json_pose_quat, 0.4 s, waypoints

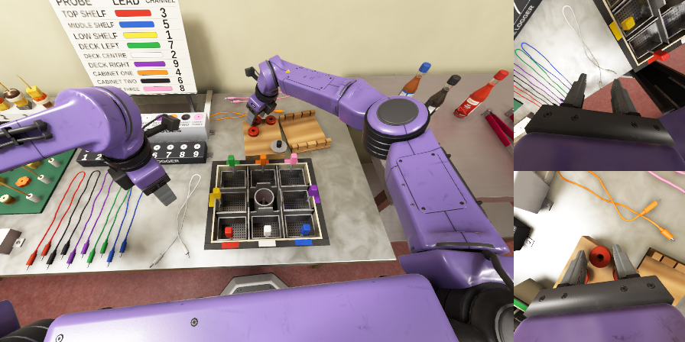R 692 -59 91, 24 22 -95, 67 -75 0, 49. L 349 179 217, 0 0 -100, -78 -62 1, 46. Base. Head -6 57. Camera 119 -7 622, 54 -5 -84, -10 -100 0
{"right": {"position": [0.692, -0.059, 0.091], "rotation": [0.060, -0.921, -0.352, -0.153], "gripper": 0.049}, "left": {"position": [0.349, 0.179, 0.217], "rotation": [0.003, 0.901, -0.434, -0.001], "gripper": 0.046}, "base": [0.000, 0.000, 0.000], "head": [-0.100, 1.000]}

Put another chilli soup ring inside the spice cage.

{"right": {"position": [0.692, -0.060, 0.091], "gripper": 0.033}, "left": {"rotation": [0.000, 0.900, -0.437, -0.002]}, "head": [-0.101, 0.999]}
